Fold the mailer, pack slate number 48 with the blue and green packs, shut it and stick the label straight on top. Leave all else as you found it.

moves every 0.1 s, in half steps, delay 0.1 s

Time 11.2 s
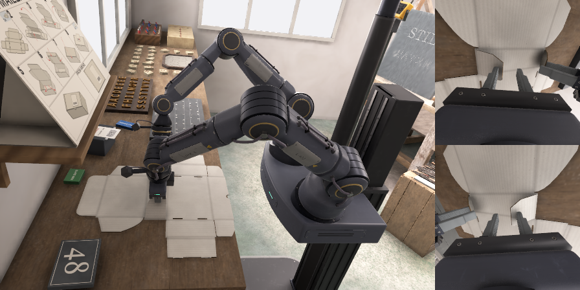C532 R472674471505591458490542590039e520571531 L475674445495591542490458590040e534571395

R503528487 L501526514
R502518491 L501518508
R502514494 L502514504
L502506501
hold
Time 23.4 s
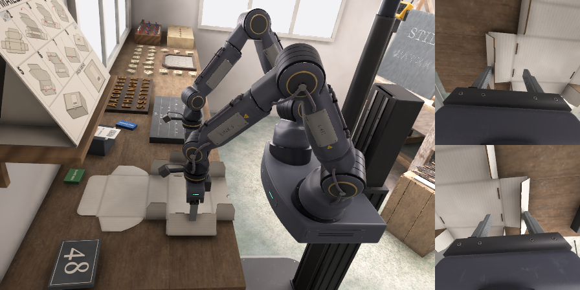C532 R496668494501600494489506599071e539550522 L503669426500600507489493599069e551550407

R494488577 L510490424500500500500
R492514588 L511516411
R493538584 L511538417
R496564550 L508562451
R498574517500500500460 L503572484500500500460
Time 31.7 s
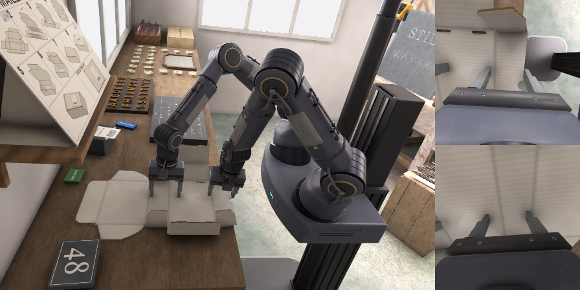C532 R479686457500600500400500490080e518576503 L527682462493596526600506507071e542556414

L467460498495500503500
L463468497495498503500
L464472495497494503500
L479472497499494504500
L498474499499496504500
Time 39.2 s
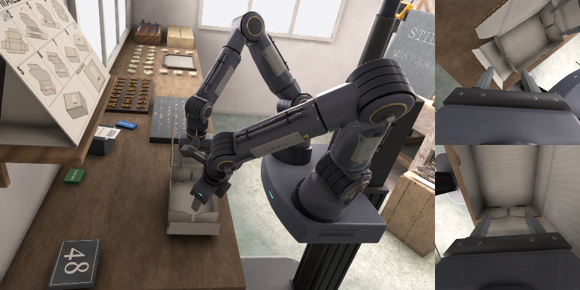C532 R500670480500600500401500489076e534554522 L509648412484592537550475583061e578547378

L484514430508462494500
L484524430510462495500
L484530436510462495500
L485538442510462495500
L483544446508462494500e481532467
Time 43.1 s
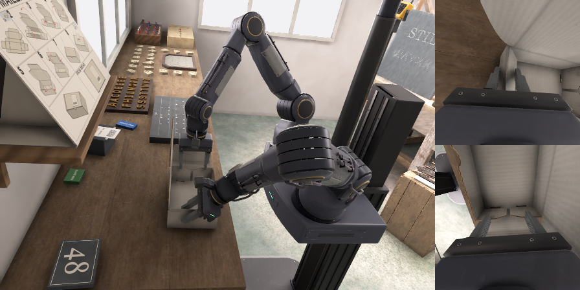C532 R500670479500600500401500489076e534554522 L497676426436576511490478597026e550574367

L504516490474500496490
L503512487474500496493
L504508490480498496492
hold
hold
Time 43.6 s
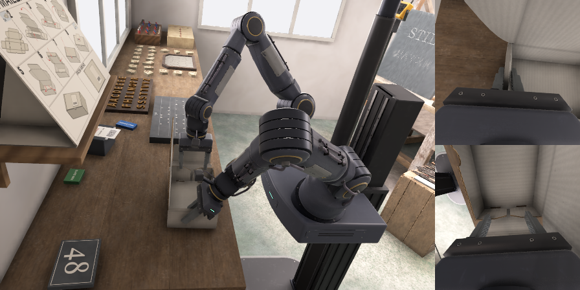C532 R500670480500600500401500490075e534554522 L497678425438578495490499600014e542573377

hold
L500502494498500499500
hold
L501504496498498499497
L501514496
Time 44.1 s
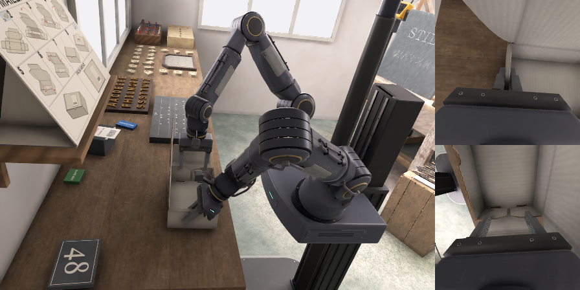C532 R501670480500600500401500489075e534554522 L497678424439579495491499600010e542573377

L501524496
L500536497
L500542497
L501536498
L501536498
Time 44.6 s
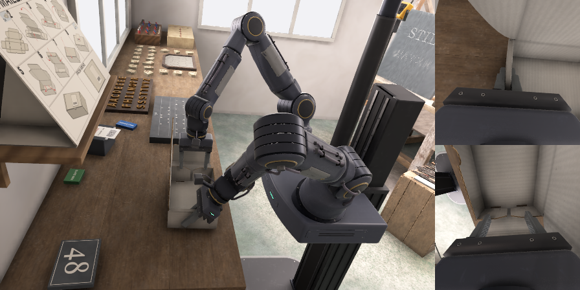C532 R501670480500600500401500489075e534554522 L497682424439579494491500600009e540576377

L500534497
L500530497500498503500
hold
hold
hold
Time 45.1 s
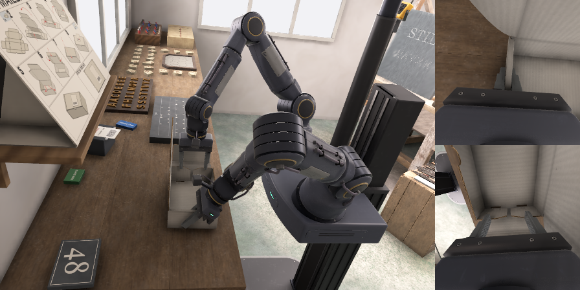C532 R501670480500600500401500489076e534555522 L498682424440580494491500600009e540575378

R504476501497510500500 L498516499
R507448504493520499486 L498506499
R507436504491528498500 L498504499
R505444507490532496500
R501452511488536495500
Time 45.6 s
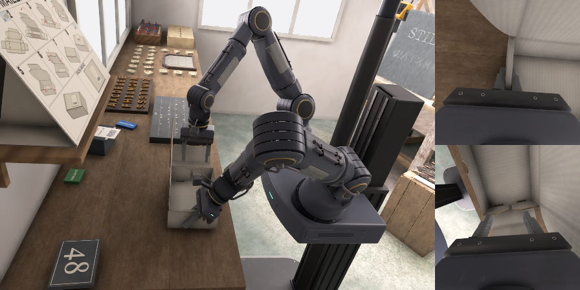C532 R502660480501600495400502505062e539551526 L498682424441580494491500600009e540575378

R498456517485538495500
R495464524487538497500
R491472535488538495500
R487484542488538495500
R485492545488536495500
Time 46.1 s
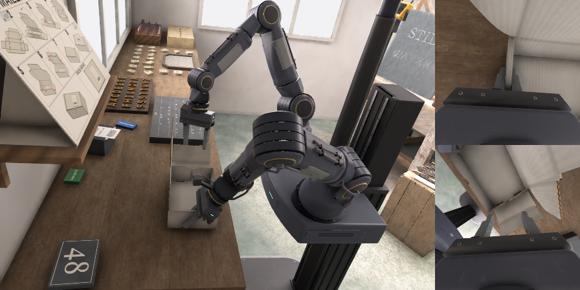C532 R500651487502599483408508538062e548546535 L498682424441580494491500600009e540575378

R485498545488536495500
R485500545487538497500
R486504544487538497500
R486506544490536496500
R485508542490536496500
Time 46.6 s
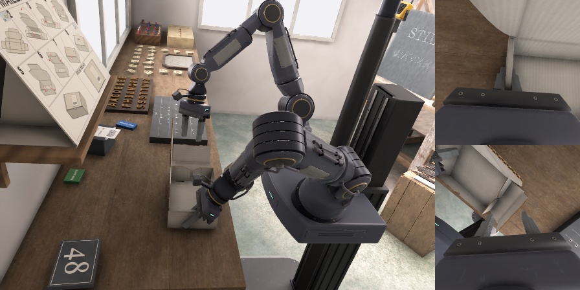C532 R495651500497596471429518568062e552546543 L498682424441580494491500600009e540575378

R485510545488538495500
R486514544487536497500
R486516541487536497500
R486520538488536495500
R485524535490536496500
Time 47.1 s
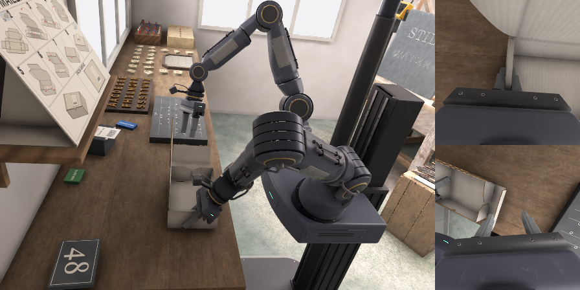C532 R491655511490592463456529585062e553548549 L498682424441580494491500600009e540575378

R487530531490538496500
R489534525487538497500
R494538510487536497500
R498540490487534497500
R503538466480522496500
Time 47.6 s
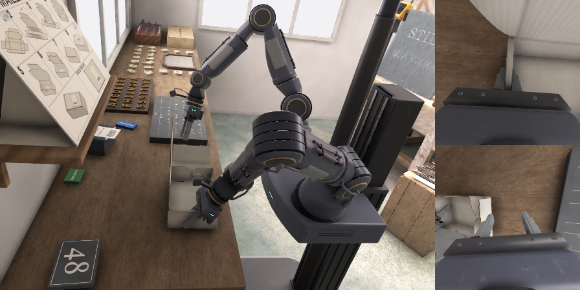C532 R488665515479588458488541591062e548552553 L498682424441580494491500600009e540575378

R506534450471508496500
R510528440469500497500
R509520431467500498500
R509512426466502502500
R510502427468506507500
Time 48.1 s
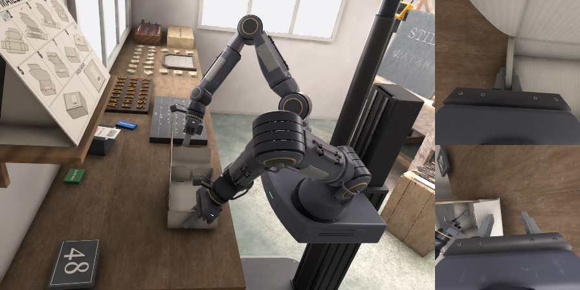C532 R489671499479574436492564576062e541567566 L498682424441580494490500600009e540575378

R509492431478510510500
R510486434492512512500
R509486441499512513500
R508488448501512514500
R508488451505514515500
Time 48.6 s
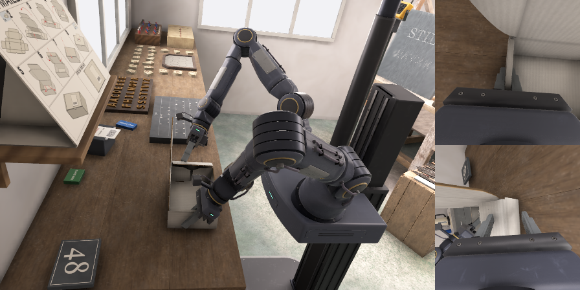C532 R491669483465564432493570571061e539581576 L498682424441580494490500600009e540575378

R508488451510512516486
R504498471518510516500
R501510493528510514500
R503512500534508513500
R503514497536506513500
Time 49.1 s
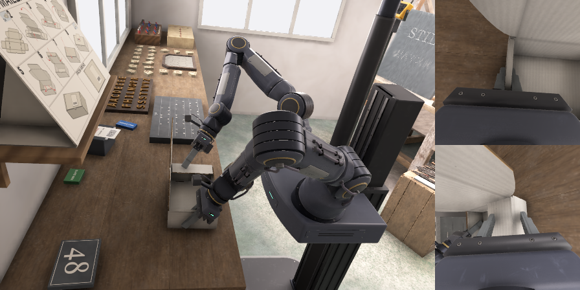C532 R492669477450570449491555583048e532585571 L498682424441580494490501600009e540575378

R501518496534506513500
R501524496531506513496
R503524500528502511500e462510449
R503524500524500505490
R500526506524500503488
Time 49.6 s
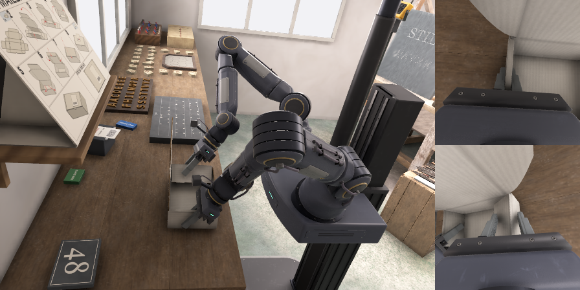C532 R492674477440575471490529595034e522584556 L498682423441580494490501600009e540575378

R502528501526500501490 L497504500
R499522507528500501484
R501516508526498501500
R501514508523498501500
R501512508518500500491
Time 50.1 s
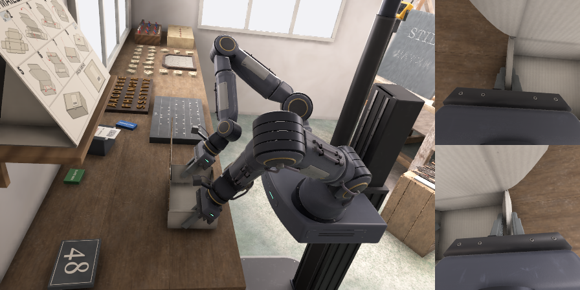C532 R492677478438578488489507599018e518581545 L498682423441580494490500599009e540575378

hold
R500510503503500497495
R500518503
R502530501e487530499
R502540501e483538498
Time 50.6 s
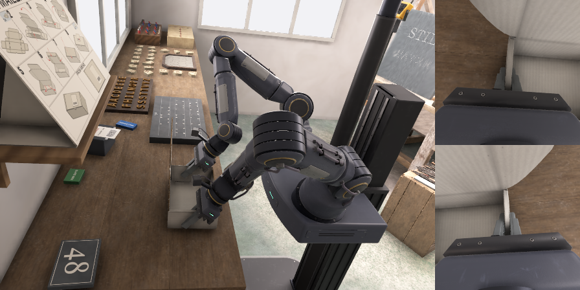C532 R492678479437578493490500599009e517581540 L498682423441580494490500599009e540575378

R500544500e483538498
R500540500
R501540498
hold
R500532500
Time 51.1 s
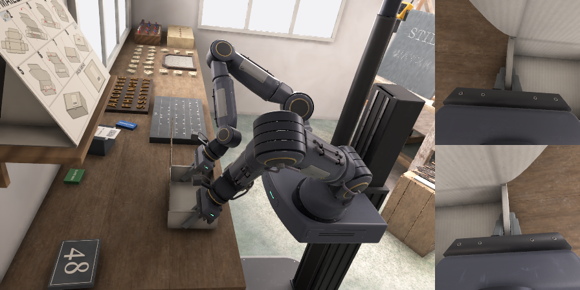C532 R492682479438578495491499600010e515585540 L498682423441580494490500600009e540575378

hold
hold
R498512499 L497498500e499512489
R498496499497498503531 L497492500500500506531
R497492497 L497490500
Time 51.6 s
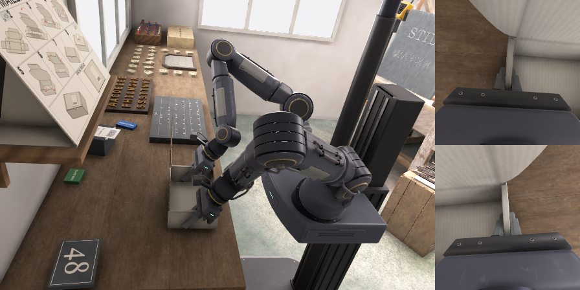C532 R492682479440580494490500600009e516584540 L498682423441580494490500600009e540575377

R498492499
hold
hold
hold
hold
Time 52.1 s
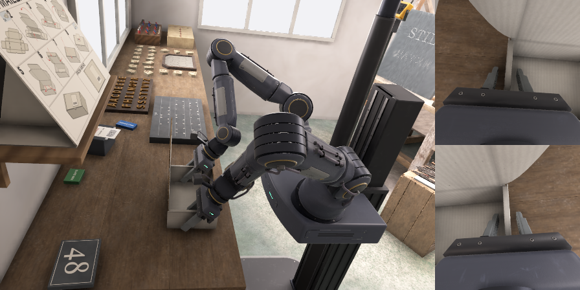C532 R492681479439579493490500599040e516583540 L497681423439579494490500599040e541575377

hold
R503494503 L503492500
R510458506 L510456498
R516420512e545428521 L518420494
R512414523e559424536 L517412486500502503500
R500434537498500499500e563438547 L508430475500508503500
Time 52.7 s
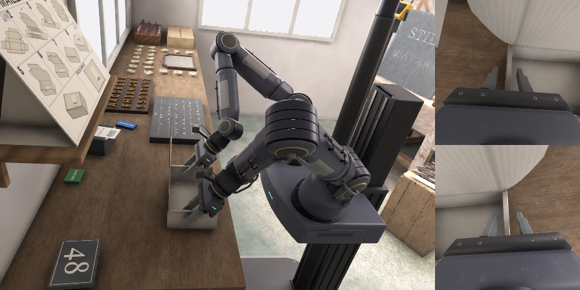C532 R493673480439579493489500599040e521575543 L499672423439579494490500600040e547566378

R488462548486502498500e561462567 L493454459500520506500
R482486551473506500500e554490581 L485476450501532508540
R479500551465506501500e552510590 L482490445499538510540
R481504550462504501531e552522590 L482496445498538509540
R480504554460504500500e556532594 L478500443496538507540
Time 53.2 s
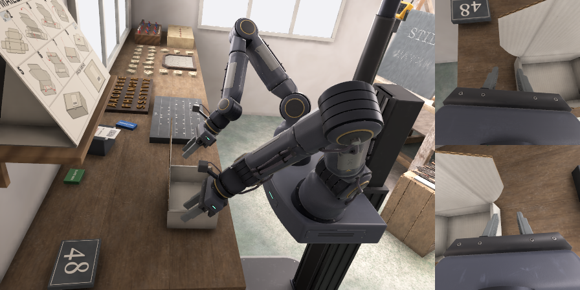C532 R490664492438577482492517598040e536567560 L497661412435575507511500599040e568556372

R480506554462504498500e556542591 L474502448493538508540
R474506557463504497500e558548585 L471502451492538506540
R470506562461504496500 L467502453492538503540
R465504570463504494500 L461502456489538501530
R459504578465504491500 L460504460487538499500
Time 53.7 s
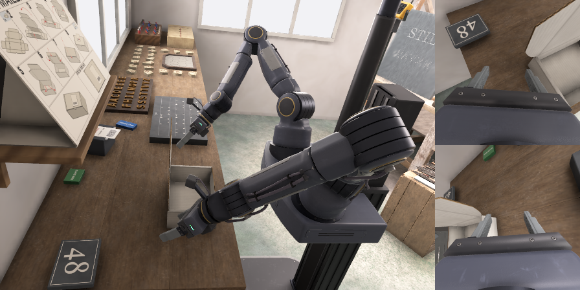C532 R483665507439567458497550586071e552577583 L489662398437573526545507589086e575562361

R448502584471502488500 L456504462486538498500
R442500588481502486500 L456504462484536494500
R441496586497502482500 L459502465484534491500
R441498586510502479500 L462502464484532488500
R447500579523502480500 L464504466485532487500
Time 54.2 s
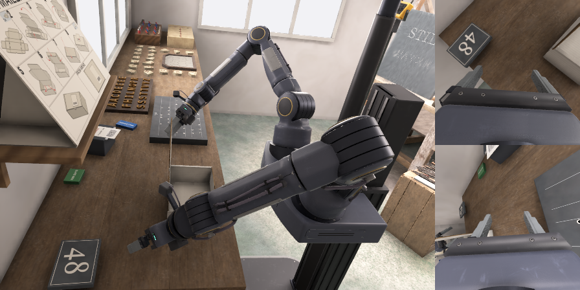C532 R468666532447567448508565575071e551571579 L477663387453581536575515565110e564567361

R454504571531502479500 L465502467483532486500
R459504565534504479500 L464502466482532484500
R466506558534504482500 L465502467483532483500
R471508552536504483500 L467502468485532481500
R471508549537504485500 L467500468485530481500
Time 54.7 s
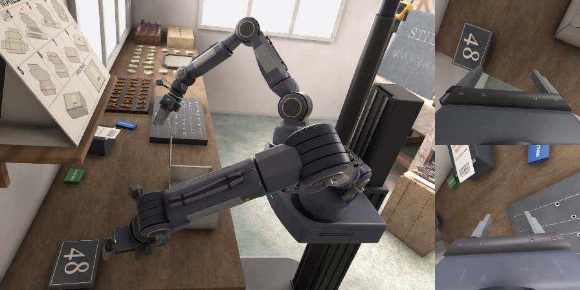C532 R456667549460586470520540589071e538565560 L467664378476591534592510537110e549577366

R472506544536506486500 L467502468486530483500
R475506544536506486500 L472500471488526484500
R476506543536506486500 L485500481492516488500
R480506538532506488500
R487504524519504493500
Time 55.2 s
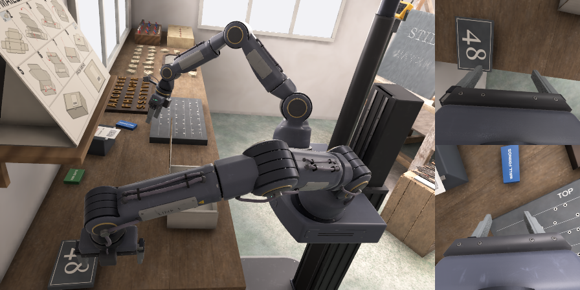C532 R449669560470595499527510596071e529566547 L460665372496596528599500516110e537588372

R498500509510500498500
hold
R503500500500500500500
hold
hold
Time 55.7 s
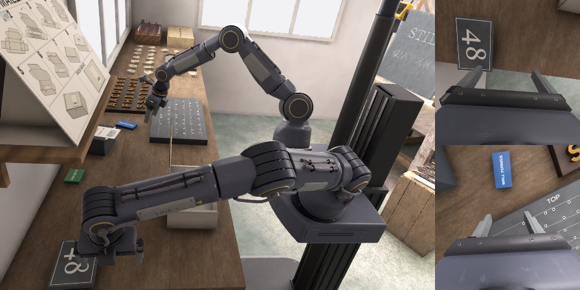C532 R447669563473596508528500596071e526568542 L460665371496596527599500516110e537588372

B501500500
B509496500
B523491500
B536485501
B545481501
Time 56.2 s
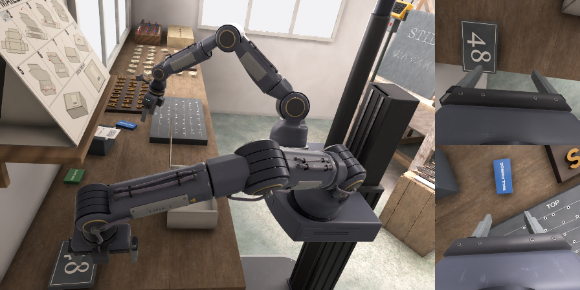C532 R442669565473596508528500596071e521568544 L454664373495596528599500516110e532588373

B546481501
B538484501
R508492499 B525490501
hold
hold
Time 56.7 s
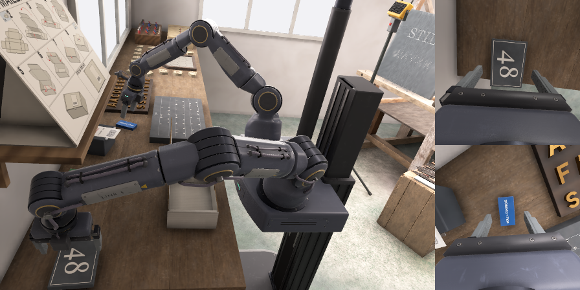C532 R421670571474596507528500596071e500568550 L434665379496596527599499517110e512588379

hold
hold
hold
hold
hold
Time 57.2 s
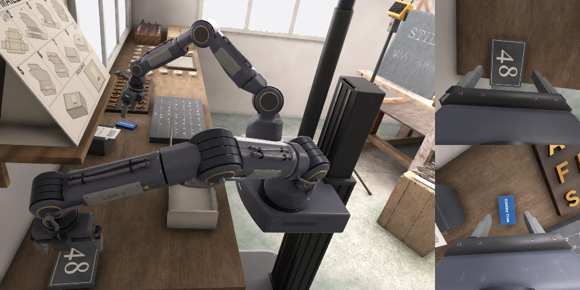C532 R421670570474596508528500596071e500568550 L435665378496596527599500517110e512588379

R498538499 L500538506
R495576496 L498574511499502502500
R494582498 L497580513
R494552500 L498554509
R499524502 L503526503
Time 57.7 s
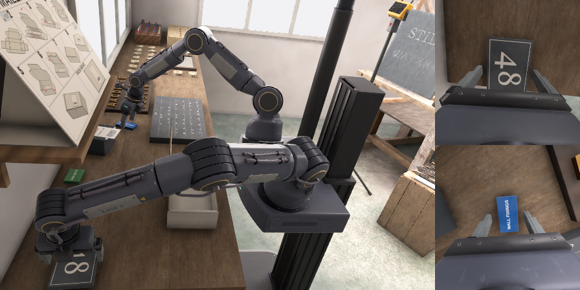C532 R420684570474596508528500596071e494577550 L434679380496596527599500516110e509595379

R502506501 L504506501
hold
hold
R501498498500498500471 L502498501500500500460
L502498501500500500460
R503498500500500500500 L502498501500500500460
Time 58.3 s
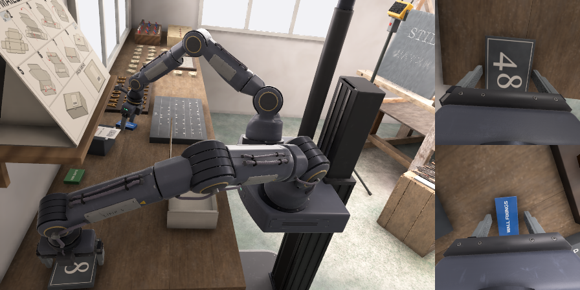C532 R420685570474596507527500596071e494577551 L434680380495596527599500516110e509595379

hold
L503498500502500501460
L503498500502500501490
L503498500500500500490
L502498501500500500490
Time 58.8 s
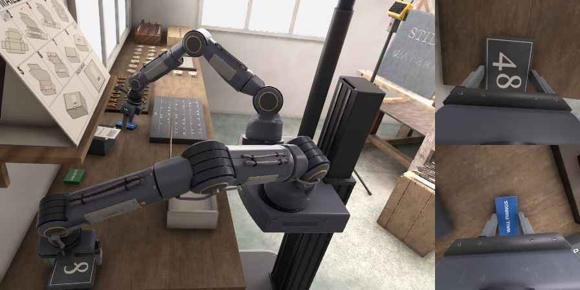C532 R420685570474596508527500596044e494577550 L434680381496596527599500516099e509595379

R503494500 L504494501
R512476492500496500500 L521476503501500498500
R523458483500490500500 L546458505502500494500
R534456474500480500500 L576452507509500484500
R540468469500468500500 L599462512514502472500
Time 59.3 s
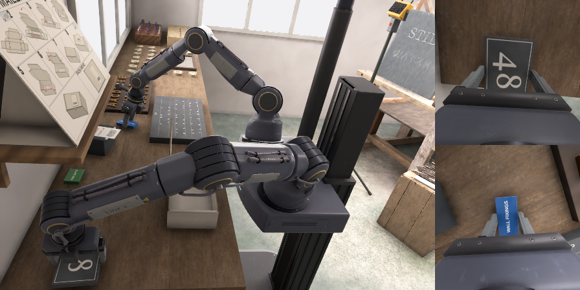C532 R422681568473596507524500597044e496573550 L438676381498596528599498516099e512590377

R543478466500462500500 L610472514516502466500
R543482466500462500500 L614478515516502466500
R544484464500462500500 L617482514515502471500
R547484464499462502500 L620482517514502475500
R547486464499464502500 L615480520509502481500
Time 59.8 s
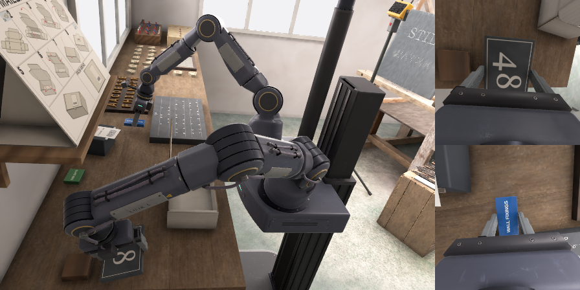C532 R433675559473596498492499600044e505563554 L466670384523589540595470512099e521581373

R546486466500462500500 L612478526507502485500
R546486463500460497500 L609476534
R546488466498462499500 L603474540
R546488466500464500500 L597472547499502504500
R546488466500464500500 L590470555496502510500
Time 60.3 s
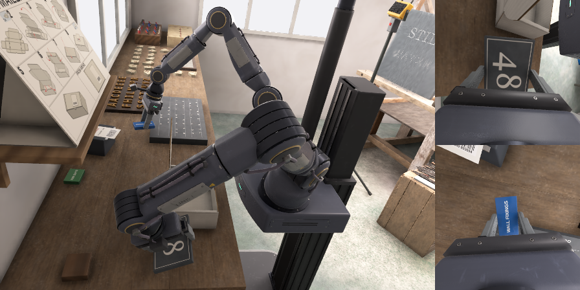C532 R446671548475596488455500589044e515557560 L498665393532584543591461510099e541562372

R547490464500462500500 L577472570494502516500
R547490464500462500500 L560476584491502519500
R547490464498462499500 L534484598489502525500
R547490464498462499500 L511490603489502528500
R547492464500460500500 L492496607487502531500
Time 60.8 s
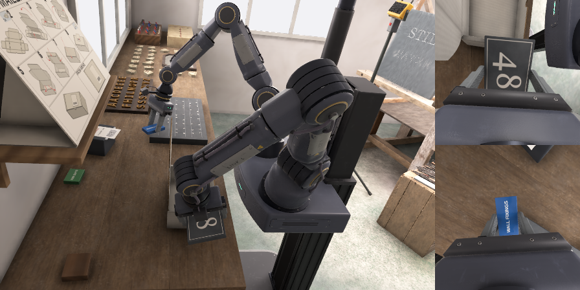C532 R456668539480596481430500571044e520554562 L512660411519591537597476511099e554549381

R547492464500462500500 L478500605487502531500
R546490463500462500500 L469502606490502523500
R546488463500462500500 L465504605495500515500
R548490463500462500500 L462506605499500507500
R548490463498462499500 L464504599
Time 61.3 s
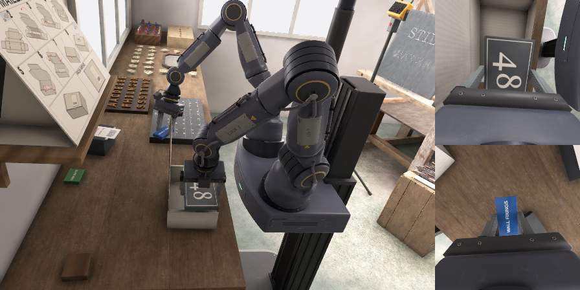C532 R470666529489596475408500539044e526551563 L506662442497596527599500511099e544546393

R547490464498462499500 L480502562
R547488464500462500500
R550488461500462500500 L500496500
R547488461500464500500
R551488457500468500500
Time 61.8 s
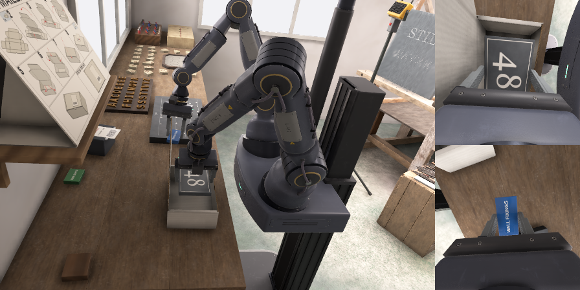C532 R481664520498596473400500508044e528550563 L502662453497596527599500510099e538547397

R558486452500476500500
R571482443500486500500
R577482439
R553488461
R520494486
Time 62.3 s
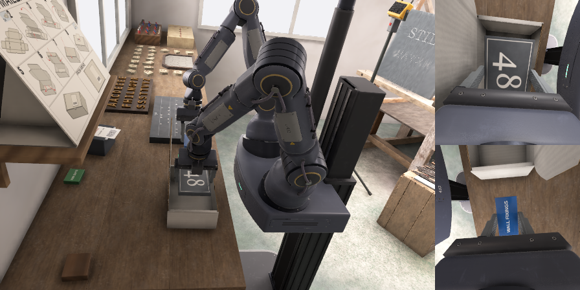C532 R497660506503596473401500489044e533546559 L502662452497596527599500510099e538547397

hold
R500500500498500499500
R502500501
hold
hold
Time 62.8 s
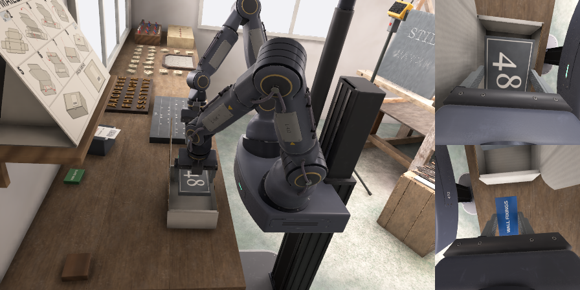C532 R499660505503596472401500489044e534545558 L502662452497596527599500510099e538547397

hold
hold
L503498497
hold
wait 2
L499530502
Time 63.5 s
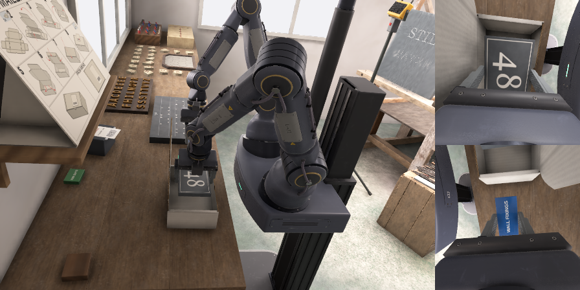C532 R499660505503596472401500489044e534545558 L502663452497596527599500510099e538547397

L496566502500502500500
L497580500
L500574500
L504558498
L504542501500500500510
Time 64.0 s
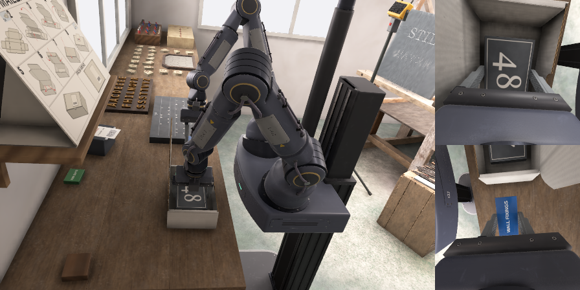C532 R499660505503596472401500489044e534545558 L501682452498596527600500509099e521556403

L503520500500500500507
hold
hold
R502498491
R506498457
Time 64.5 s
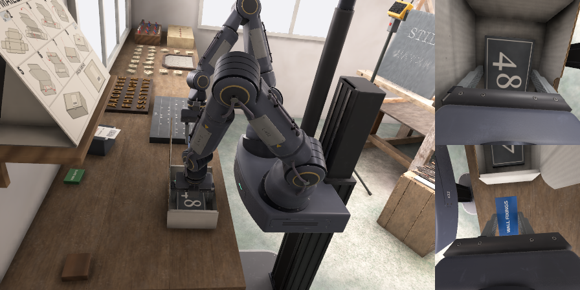C532 R499660504503596472401500489044e534545558 L501684452498596527600500509106e519558405

R507500422
R512504401
R513506403500502500500 L501494498
R513506400 L503462500
R512508401 L507428495
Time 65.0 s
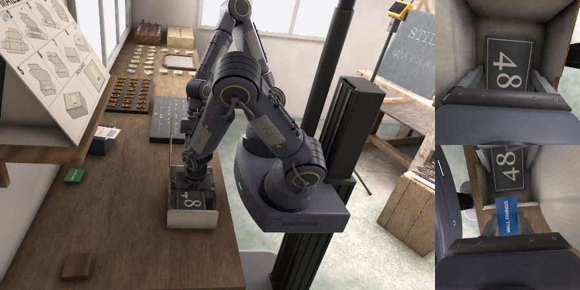C532 R501661481503596473400501490044e522546544 L501681452498596527600500509106e521556403

R509516407 L521406481501500490500
R504530422 L537406466501500480460
R502558449 L556424448501498477460
R501578477 L569446433503498479460
R501572496 L564460418506498484460
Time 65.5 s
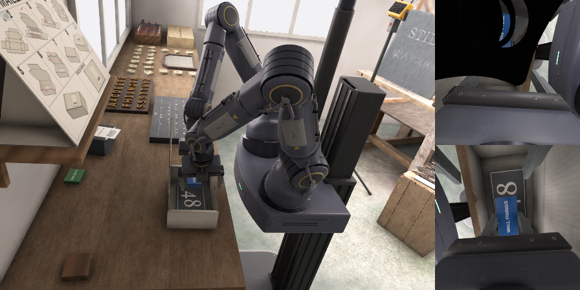C532 R502671463503596473400501490044e512551527 L510662443509596528599488511097e541549391

R503552500499500502515 L543464408508498488460
R502526501 L510462406509498492465
R502508501 L478458407513498498500
L454458412516498506500
L439458418518498513500
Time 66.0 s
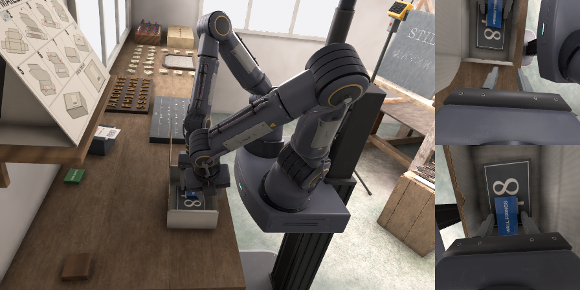C532 R502681463503596472400500490059e506556518 L512650417513591539598481511040e562544386

L428458427521498516500
R502492504 L419460440523498520500
R502464507 L409464471526498525500
R502434515500502500500 L411472502526500525500
R503418540503506500500 L441482513517500517500
